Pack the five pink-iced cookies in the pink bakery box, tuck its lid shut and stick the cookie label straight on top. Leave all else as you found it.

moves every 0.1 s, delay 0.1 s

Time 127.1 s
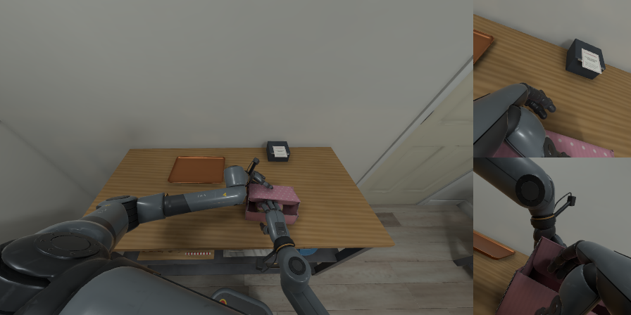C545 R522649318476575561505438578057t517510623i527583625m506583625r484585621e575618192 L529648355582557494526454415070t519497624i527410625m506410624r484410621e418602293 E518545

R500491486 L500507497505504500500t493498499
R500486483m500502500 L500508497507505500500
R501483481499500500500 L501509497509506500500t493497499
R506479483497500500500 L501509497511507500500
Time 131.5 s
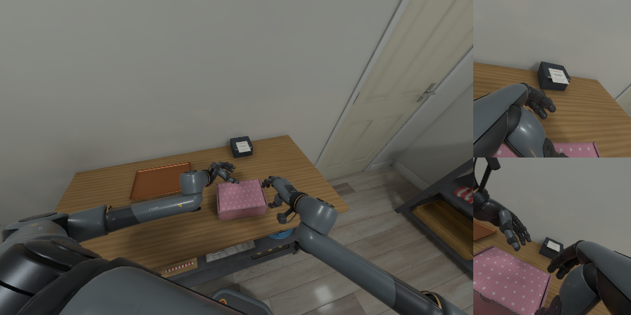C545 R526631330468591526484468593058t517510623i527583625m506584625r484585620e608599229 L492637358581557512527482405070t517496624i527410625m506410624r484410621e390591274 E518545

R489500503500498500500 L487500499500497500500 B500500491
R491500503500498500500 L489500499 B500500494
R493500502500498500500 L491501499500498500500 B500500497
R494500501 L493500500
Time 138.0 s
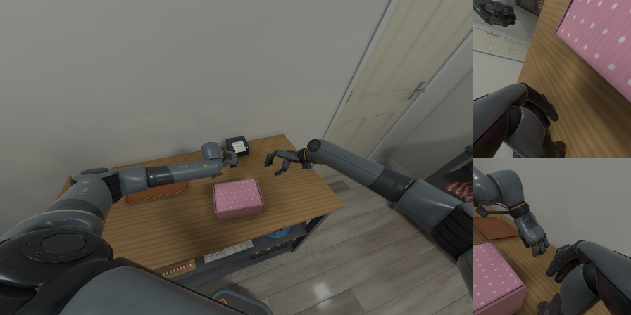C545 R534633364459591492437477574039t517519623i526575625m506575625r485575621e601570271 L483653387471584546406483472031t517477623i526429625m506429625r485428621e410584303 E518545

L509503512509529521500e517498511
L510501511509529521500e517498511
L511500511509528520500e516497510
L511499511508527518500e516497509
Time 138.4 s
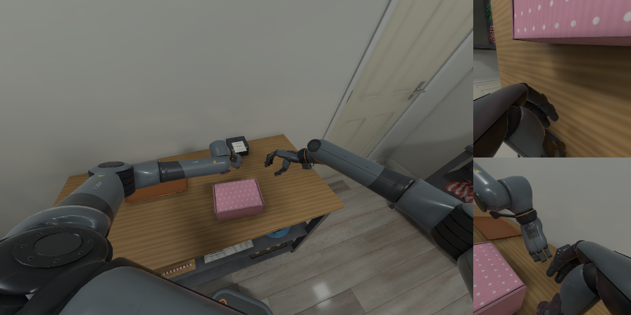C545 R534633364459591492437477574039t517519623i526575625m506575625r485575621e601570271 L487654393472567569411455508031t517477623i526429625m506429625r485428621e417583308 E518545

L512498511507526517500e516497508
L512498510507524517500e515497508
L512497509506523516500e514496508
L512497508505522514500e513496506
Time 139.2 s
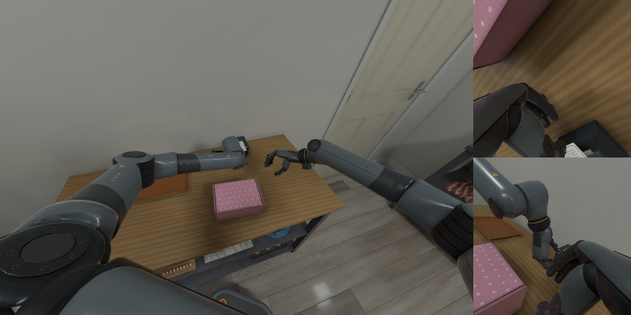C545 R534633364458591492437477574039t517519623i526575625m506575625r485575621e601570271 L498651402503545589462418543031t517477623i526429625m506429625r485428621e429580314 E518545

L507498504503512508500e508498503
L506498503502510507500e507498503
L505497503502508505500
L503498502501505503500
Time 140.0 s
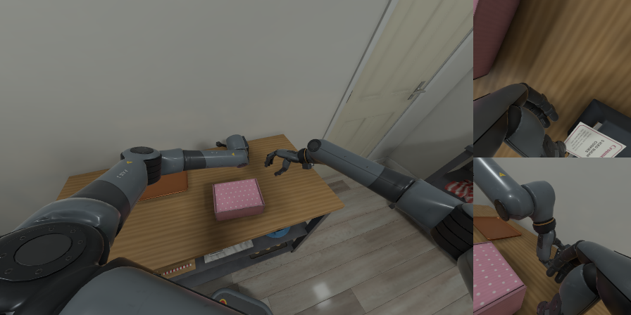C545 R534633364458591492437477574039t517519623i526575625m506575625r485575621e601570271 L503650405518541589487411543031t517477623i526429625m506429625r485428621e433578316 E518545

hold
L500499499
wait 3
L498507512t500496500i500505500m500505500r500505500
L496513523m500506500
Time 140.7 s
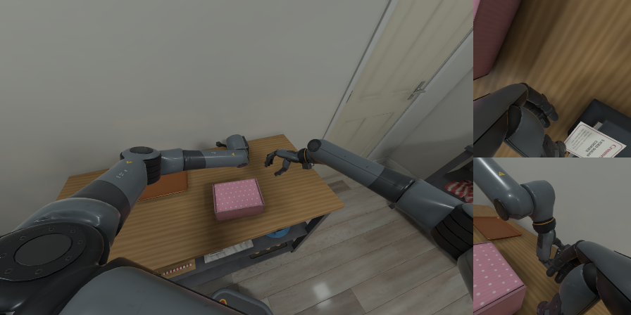C545 R534633364458591492437477574039t517519623i526575625m506575625r485575621e601570271 L503649405518541589487411543031t517477623i526429625m506429625r485428621e433578316 E518545

L496510522i500505500m500506500r500505500
L496504516t500497501i500505500m500506500r500505500
L497500510t500497501i500505500m500506500r500505500
L498499505t500496500i500505500m500506500r500505500
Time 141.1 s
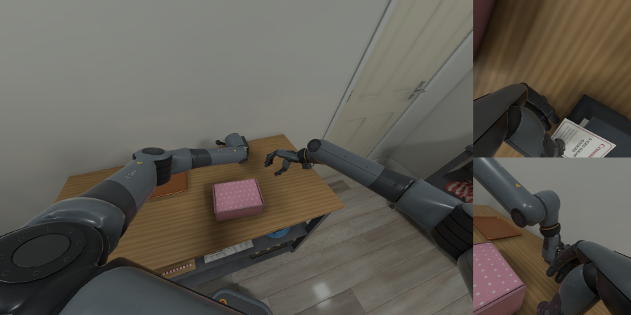C545 R534633364458591492437478574039t517519623i526575625m506575625r485575621e601570271 L501654413518541589487411544021t517473623i525435625m506436625r486434621e440579317 E518545

L499499502t500494500i499505500m500506500r500505500
Lt500494500i499505500m500506500r500505500
Lt500495500i499506500m500506500r500505500
Lt500494500i499506500m500505500r500505500
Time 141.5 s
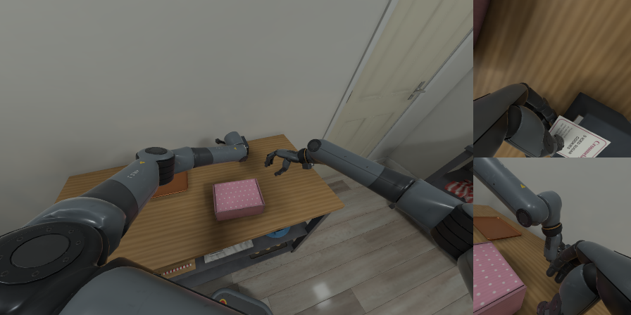C545 R534633364459591492437477574039t517519623i526575625m506575625r485575621e601570271 L501653415518541589487411543009t517468624i525441625m506444625r486440621e442579317 E518545

Lt500494500i499506500r500505500
Lt500498499i500502499m500502499r501506500
L500499500t500495498i500502498m500503498r501508500
L500497499t501492497i500503498m500504498
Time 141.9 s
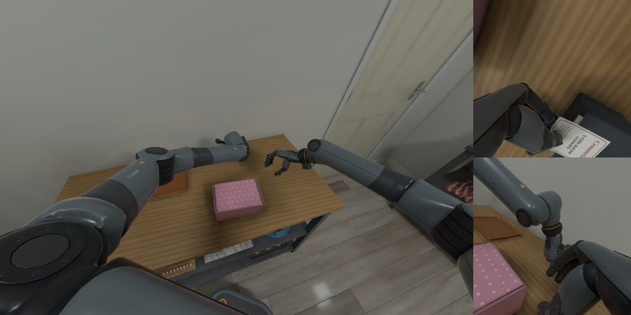C545 R534633364458591492437477574039t517519623i526575625m506575625r485575621e601570271 L501653415518541589487411543000t517464624i524448625m506447626r487447621e442579317 E518545

L500495498t501489496i500504498m500504498
L500493497i500503499
L501490495t501491497i500504499m500505498
L501487495
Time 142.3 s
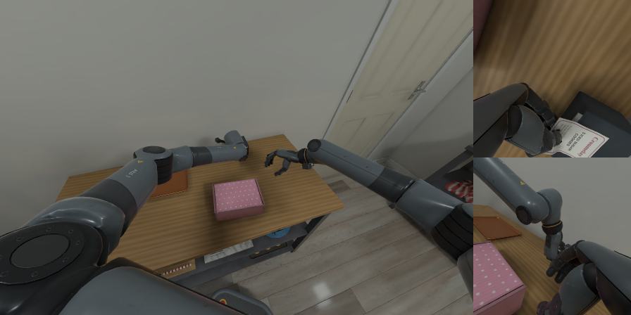C545 R534633364458591492437478574039t517519623i526575625m506575625r485575621e601570271 L500651414518541589487411544000t517461623i524448623m506448625r487453621e440578317 E518545

L501485495m500504498
L502483495
L502480495
L502479494
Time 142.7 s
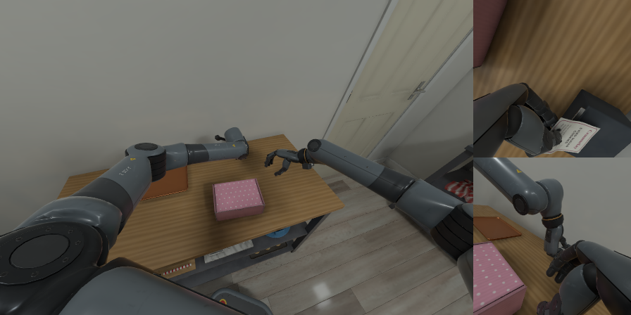C545 R534633364458591492437477574039t517519623i526575625m506575625r485575621e601570271 L501645412518541589487411543000t517462623i524448624m506449625r487453621e436576318 E518545

L501486496
hold
hold
hold
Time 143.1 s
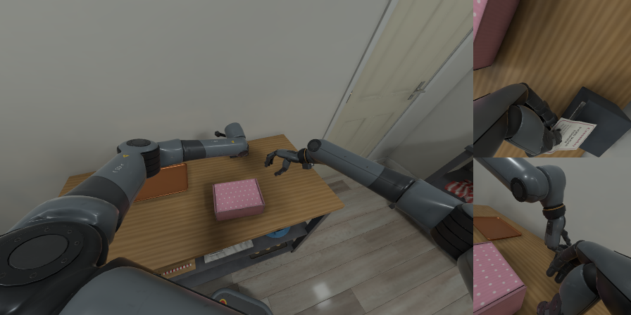C545 R534633364458591492437477574039t517519623i526575625m506575625r485575621e601570271 L502639411518541589487411543000t517462623i524448624m506449625r487453621e433573319 E518545

L500500500
L498499498
R496500499 L492495492i500505498m500503499
R492500498 L486491485
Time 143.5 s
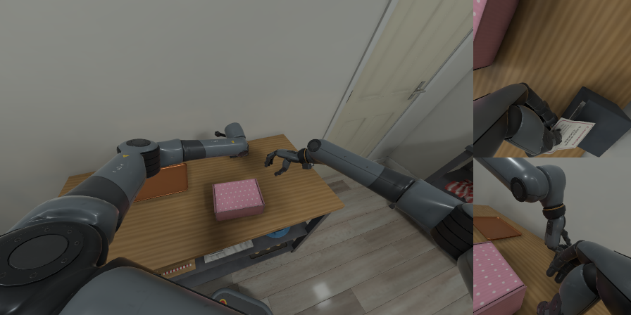C545 R534633364458591492437477574039t517519623i526575625m506575625r485575621e601570271 L501639411518541589487411543000t517462623i524448624m506449625r487453621e433573318 E518545

R489501498500499500500 L482489480499500500500
R488501498 L481488476
R487501498 L480487470500501501500
R487501498 L479487462
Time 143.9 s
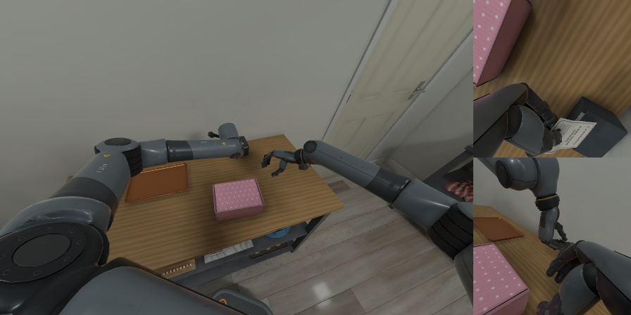C545 R530634363459591492436478574039t517519623i526575625m506575625r485575621e600570272 L495635402518541589488411544000t517462623i524449624m506449625r487453621e421570315 E518545

R487501498 L482486456500501501500
R486501497 L485488453
R486501497e497496504 L489491451499501501500
R487502498e497496504 L493493450499501501500
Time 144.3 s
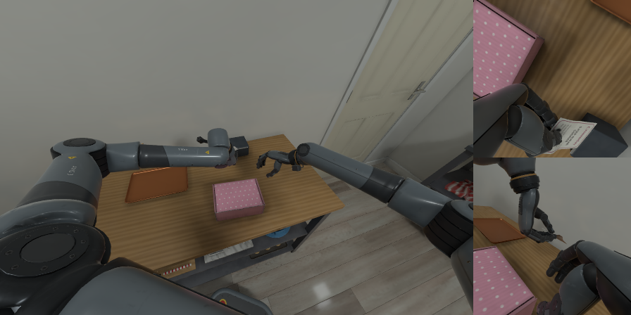C545 R524634362459591492436478574039t517519623i526575625m506575625r485575621e599570273 L487629384519542589490411544000t517462623i524449624m506449625r487453621e406565308 E518545

R488502498e496498505 L497495450500501501500
R488501498 L501498449500501501500
R488501498500499500500 L505503449
R488502498 L510507451499501501500
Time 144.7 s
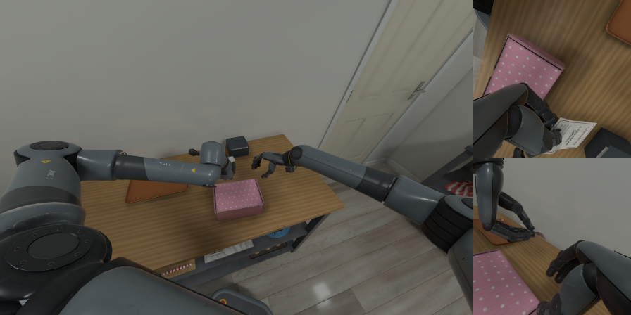C545 R519635361459591492436478573039t517519623i526575625m506575625r485575621e597569275 L486627362520542588492411544000t517462623i524449624m506449625r487453621e398562302 E518545

R489502499 L515511456t501493498i500506497
R490501499 L518514462
R491501499 L517513470500501500500
R491501499 L514511475
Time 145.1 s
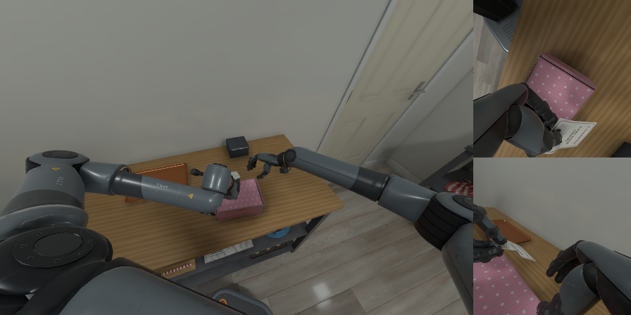C545 R514636360459591491435478573039t517519623i526575625m506575625r485575621e595569276 L492631343520543588493411545000t517462623i524450623m506449625r487453621e399569301 E518545

R491501498 L510512481500501501500
R492500498 L507512487
L504508493
R499500500
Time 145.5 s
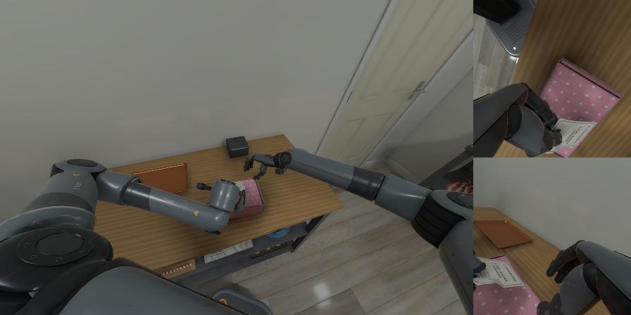C545 R510636360459591491435478573039t517519623i526575625m506575625r485575621e594568277 L497636335521543588494411545000t517462623i524450623m506449625r487453621e403576302 E518545

L500501500
hold
hold
hold
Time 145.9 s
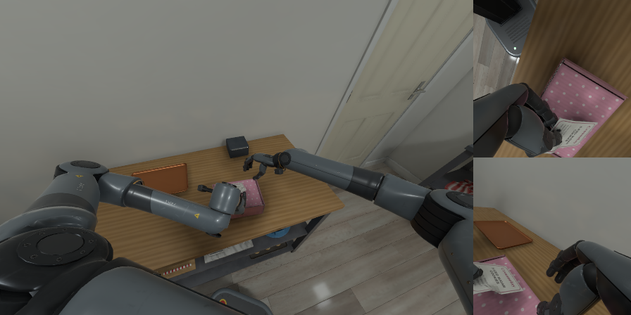C545 R510636360459591491435478573039t517519623i526575625m506575625r485575621e594568277 L497637334521543588494411545000t517462623i524450623m506449625r487453621e403577302 E518545

R494501499 L500505500500501498500
R488502497 L500511500500502497500
R480503496e492494507 L500513499501503497500
R475504496e489492509 L500512498499503497500
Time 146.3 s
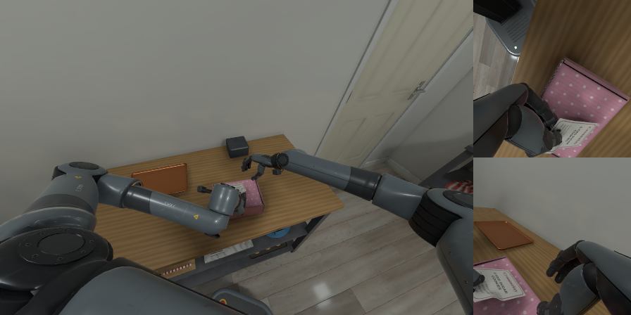C545 R507637359459591491435478573039t517519623i526575625m506575625r485575621e593568278 L497639334523543587493411545000t517462623i524450623m506449625r487453621e402578301 E518545

R471505494e486491511 L500508499493501497500
R470505494500501500500e484488512 L499504501487500497500
R474508494e484490511 L500502501484500497500
R481512494e485493509 L501501500483500497500
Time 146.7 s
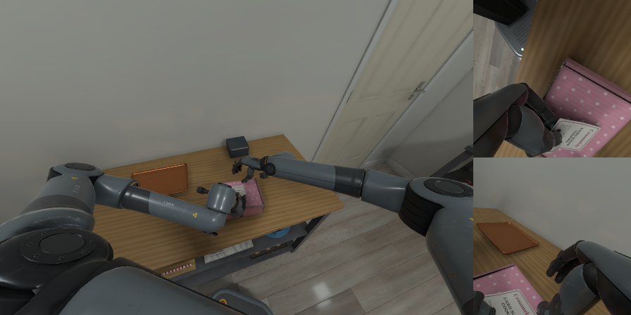C545 R496639356459591491436478574039t517519623i526575625m506575625r485575621e587565283 L497644334527549583490416553000t517462623i524450623m506449625r487453621e401576300 E518545

R490513495e490498506 L500501500484500497500
R498512496501500501500e496502502 L501501500486500497500
R502512496e499504499 L501501500491500499500
R502509497e499504499
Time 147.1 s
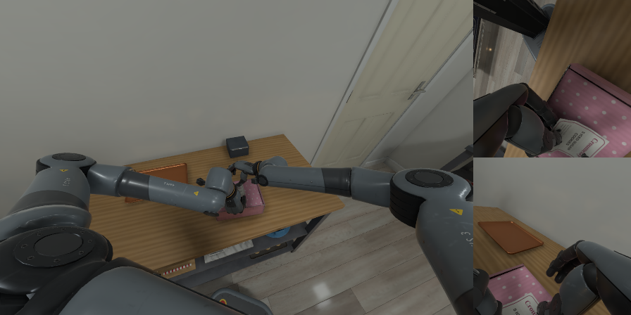C545 R491644354459591491436478574039t517519623i526575625m506575625r485575621e583563285 L498645333530566569486431571000t517462623i524450623m506449625r487453621e400570302 E518545

R501509498e499506499
R500507499e499507499 L499500499
R499507499e499506499
Rt499498501e499504499
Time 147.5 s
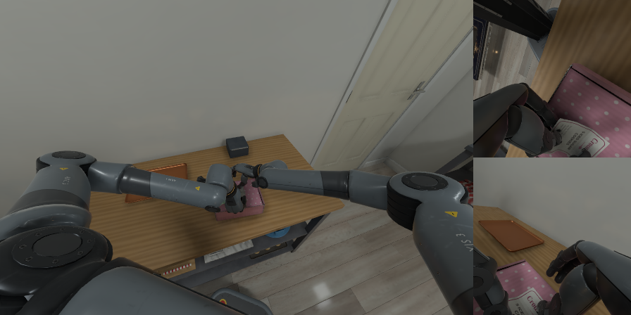C545 R491647354458590492436477574038t518520623i526575625m506575625r485575621e582565285 L497645334530567567486433573000t517462623i524450623m506449625r487453621e400570303 E518545

Re499504500
R499506499500500500500t498497501e499504500
Rt497497501e499504500
hold
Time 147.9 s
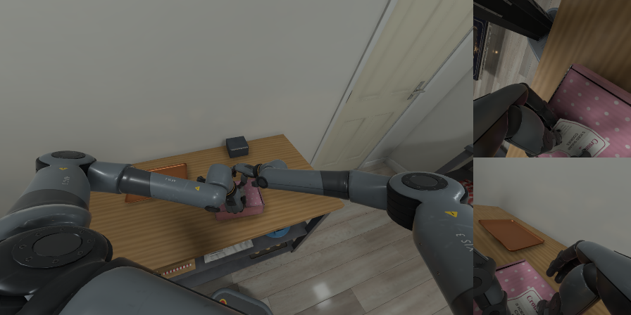C545 R491647354459591492436478574038t518521623i526575625m506575625r485575621e582565285 L497645334530567567486433573000t517462623i524450623m506449625r487453621e400570303 E518545

Rt497496501 L499500501499500500500t502494498i500504499m500503498
R499507499 L498498505492500499500t501498500i500501500m500501500
Rt497495500 L498496509485500497500t500501500i500499500m500499500r500499500
L497497511482500496500t500501500i500498500m500498500r500498500
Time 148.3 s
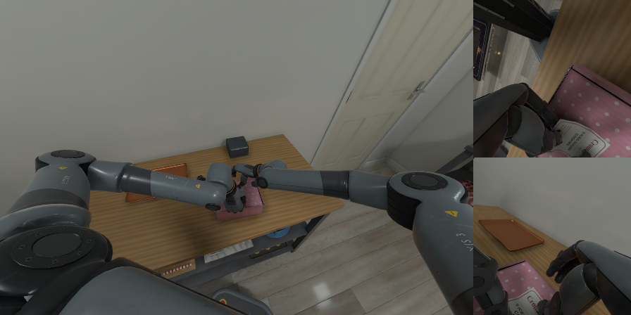C545 R491646354459591492436478574038t517520624i526575625m506575625r485575621e582565286 L497645334531570564486437576000t517463623i524450623m506449625r487453621e400568304 E518545

R499507500t497494500 L497498511481500496500t500502500i500498500m500497500r500497500
L498500509481500497500t500502500i500498500m500497500r500497500
L498501507481500497500t500505500i501494500m500493500r499493500
L499501503485500497500t500506500i501489501m500490500r499491500
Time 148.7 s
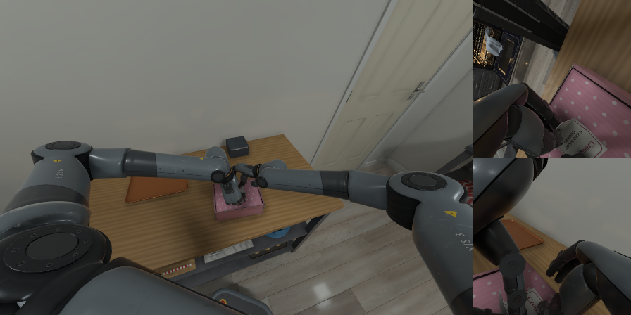C545 R490646354459591492436478574039t517519623i526575625m506575625r485575621e582565286 L497644337535583543483460590002t517465624i524447624m506446625r487450621e402565306 E518545

Rt497494500 L500501500490500498500t500504500i501488501r499487501
L500501497495500500500i501489501r499492500
L501501495m500499499r500495500
L501501493i500501500
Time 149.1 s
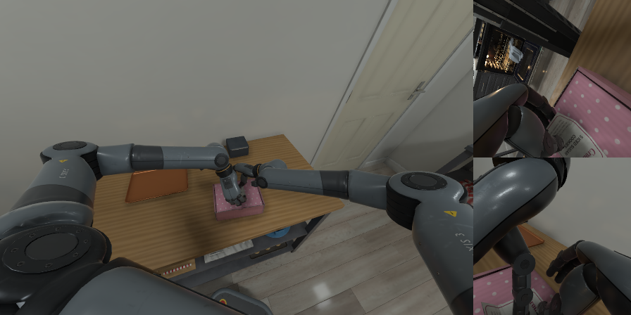C545 R491646354459591492436478574040t517519623i526575625m506575625r485575621e582565286 L497644336538588530482476595018t517470624i525435624m506436625r486438622e404566307 E518545

L501500492r500499500
Rt496495501 L502498490i500504500e497495499
R501507498 L503497489501500499500
Rt495498501 L503497491m500495500
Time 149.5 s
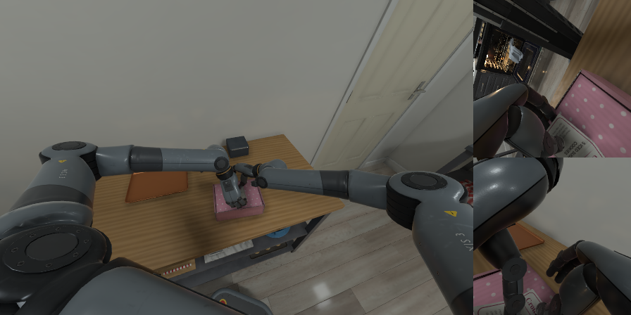C545 R490646354459591491436478574042t518516623i526575625m506575625r485575621e582565285 L498645333537588530482475595016t517470624i525435625m506439624r486437621e404566307 E518545

hold
Rt494500500 L501498498500501500500m500496501
Rt494500500 Lm500500501
Rt494499499 Lm500501500
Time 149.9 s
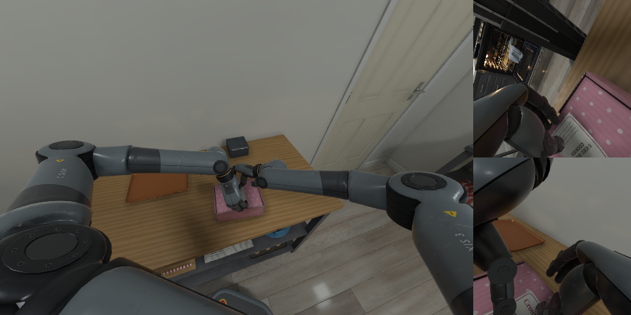C545 R491647354459591491436478574042t518517624i526575625m506575625r485575621e582565286 L498644331538587531482474595018t517470624i525436625m506435624r486436621e403565307 E518545

hold
Rt493500499 Lm500501500
R500507501
R500504501t493501500 L499499498t500505500i500495500m500495500r499494500
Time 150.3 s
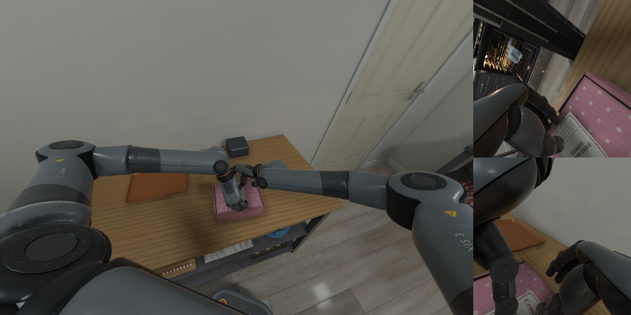C545 R491647354459591491436478574042t518517624i526575625m506575625r485575621e582565286 L498644331538587531482474595017t517470624i525436625m506436624r486436621e403565307 E518545

R500497501 L497495492t500511500i501489500m500489500r499491500
R499494497500500500500t494502500e506497498 L495492489t500516500i501485500m500486500r499488500
R498496492499501498500t499501500e514518489 L492492491501500500500i501488500m500488500r499489500
R501498491499504495500t504501500 L490492492r499492500
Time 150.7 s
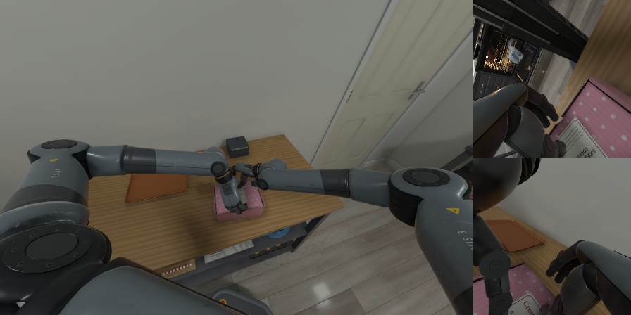C545 R490645352459591491436479574041t511518623i526575625m506575625r485575621e583563285 L497642327538587531482474595036t517479624i526427625m506427625r485428621e401563304 E518545

R503499493500506495500t505500500 L489492493
R503499493500507495500t504500500 L488493494501500500500
R502501490499508492500 L477490497502500501500
R501501487498510489500t501500500 L464486500502500501500
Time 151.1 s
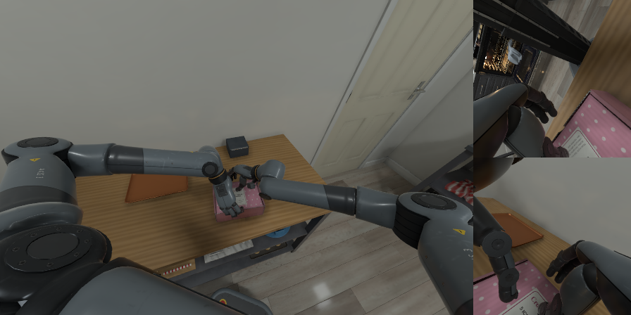C545 R491644350465594493441484579040t516518624i526575625m506575625r485575621e588575279 L492638325538587532482473594050t517486624i527420625m506420625r484420621e396559301 E518545

R500501484498512488500 L456485503502500500500
R500500483498512488500 L454486506503500500500
R501500484497512488500 L456488510503500501500
R502501486497512488500 L458491513502500501500
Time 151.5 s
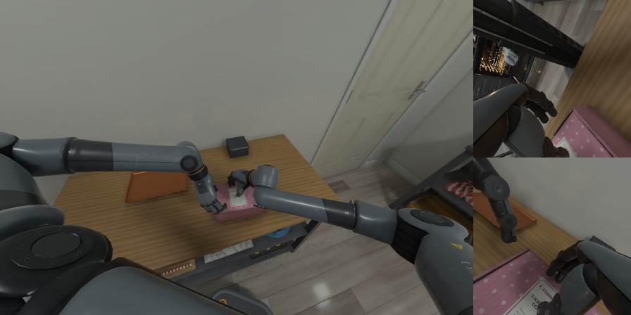C545 R493645344481598495454495589040t517518624i526575625m506575625r485575621e589582275 L475632326537586536482469593050t517487624i527420625m506420624r484420621e387547290 E518545

R501506490498507492500 L463493513502500501500
R501511495500502497500 L469495510
R501511499 L477496508501500501500
R500507499 L485497506
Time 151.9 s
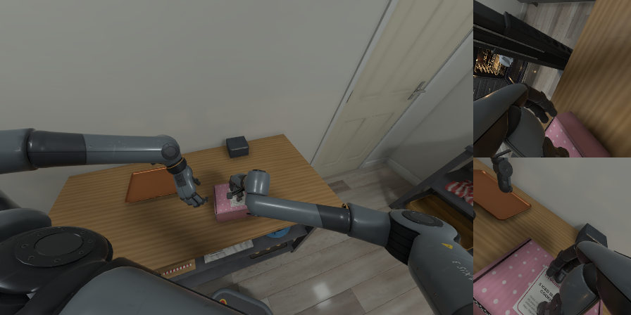C545 R494647339491599495465502594040t517518624i526575625m506575625r485575621e587584275 L458629330536585539482466592050t517487624i527420625m506420624r484420621e384537281 E518545

R501501498e501496502 L493499502
R501496495m500502501 L498500501500500500500
R502495487 L499501501
R503497478499500500500
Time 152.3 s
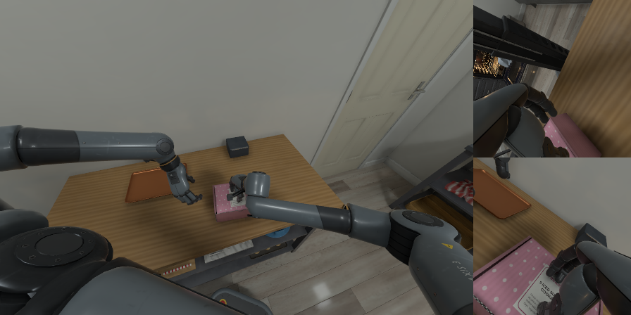C545 R494646339491600496465501594040t517518624i526575625m506575625r485575621e588583275 L454628332536585539482465592050t517487624i527420625m506420624r484420621e383536280 E518545

R503504480m500499500
R502509489
R501509497
R500507499 L500500501
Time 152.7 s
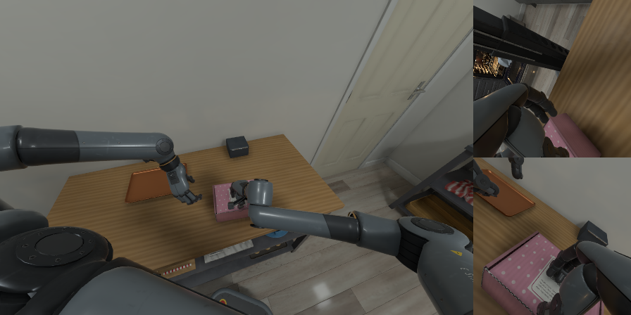C545 R495647332491600496465501594040t517519624i526575625m506575624r485575621e591585272 L454628332536585539482465592050t517487624i527420625m506420624r484420621e383536280 E518545

R500502498m500500501
R501496495m500501501
R503495486
R504497477
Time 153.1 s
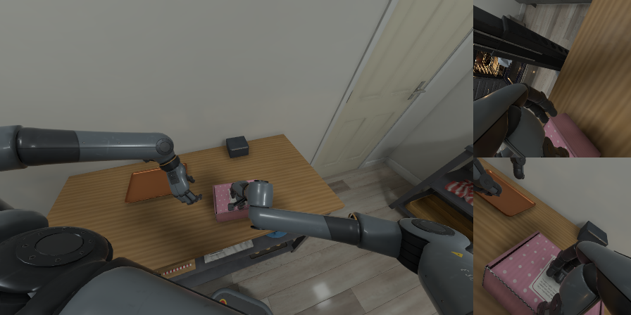C545 R496647331491600495465501594040t517519624i526575625m506575625r485575621e591585271 L454628332536585539482465592050t517487624i527420625m506420624r484420621e383536279 E518545

R503504480
R501509490e502502496
R500509497
R500507499
